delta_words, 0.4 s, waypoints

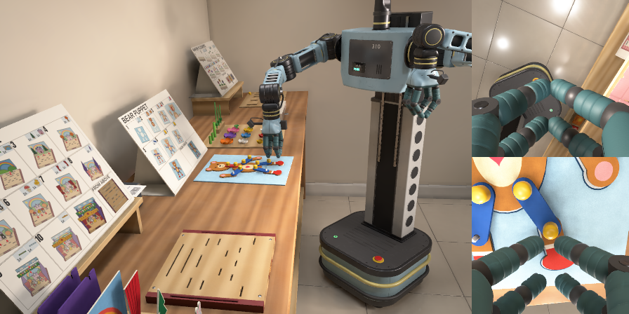R 103 514 1322, 3 100 -1, 31 0 95, 7, tips 19 -13 131, 19 11 130, -19 12 130, -19 -11 130. L 528 339 1128, 0 100 0, -98 0 -20, 0, tips 19 7 130, 19 -7 130, -19 -8 131, -19 5 130. Base. Camera 1343, -3 37 93, 100 7 0

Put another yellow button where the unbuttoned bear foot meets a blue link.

R up 25 tipaway 0 open 13t500494501i500507501m500507501r500493501 L right 0 tipaway 0t500498499i500503499m500503499r500496499 B500500500
